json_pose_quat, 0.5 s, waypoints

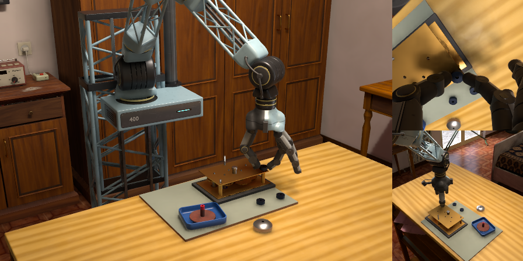R 694 159 87, 0 1 -100, 57 82 1, 18, tips 0 -22 175, 30 95 176, 0 19 178, -30 98 175. Camera 1799 -636 699, -83 43 -35, 46 89 -1
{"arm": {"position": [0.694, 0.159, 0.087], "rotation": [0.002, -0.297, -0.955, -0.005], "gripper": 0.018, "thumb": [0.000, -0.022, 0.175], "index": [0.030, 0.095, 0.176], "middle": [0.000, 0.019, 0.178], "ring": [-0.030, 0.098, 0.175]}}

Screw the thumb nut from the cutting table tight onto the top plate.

{"arm": {"position": [0.693, 0.160, 0.086], "rotation": [0.004, -0.710, -0.704, -0.002], "gripper": 0.003, "thumb": [0.000, -0.015, 0.173], "index": [0.030, 0.095, 0.175], "middle": [0.000, 0.006, 0.173], "ring": [-0.030, 0.095, 0.177]}}
